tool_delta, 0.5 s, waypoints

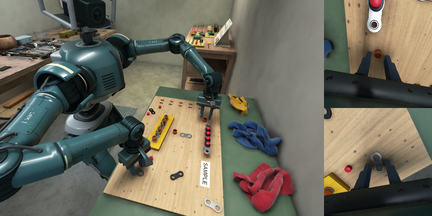R -90 556 370, -1 100 1, -64 0 -77, 35. L 235 542 669, 0 100 -1, -94 0 35, 31. Base. Camera 1444, 1 59 81, 100 -1 0

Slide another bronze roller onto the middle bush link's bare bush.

R500500501500500500500 L499501526500499499500 B500500500
